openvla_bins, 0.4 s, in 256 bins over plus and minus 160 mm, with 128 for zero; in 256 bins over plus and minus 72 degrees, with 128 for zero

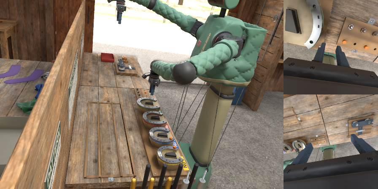R -177 -569 1739, -15 88 45, -19 -47 86, 110. L 73 -16 1682, -15 89 44, -21 -46 86, 31. Base. Camera 1664, 15 -88 -44

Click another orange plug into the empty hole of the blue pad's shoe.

128 128 129 128 128 128 255 116 138 177 128 130 129 71 128 128 128
